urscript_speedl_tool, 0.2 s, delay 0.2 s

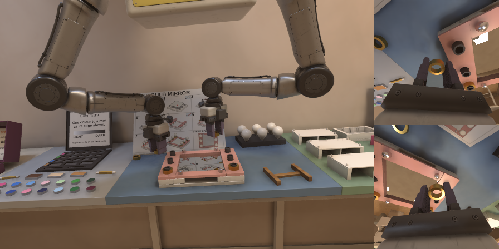R 89 244 838, 0 100 0, 83 0 55, 32. L -136 289 818, 0 100 1, 77 0 -63, 32. Base. Camera 361, -2 24 97, 100 8 0

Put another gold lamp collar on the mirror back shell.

speedl(in_tool([-0.168, -0.059, 0.052, 0.00, -0.01, -0.53]), a=5) # right
rq_move(255) # right
speedl(in_tool([-0.007, 0.144, -0.028, 0.02, 0.01, 0.58]), a=5) # left
rq_move(255) # left
set_base([0.000, 0.000, 0.00])
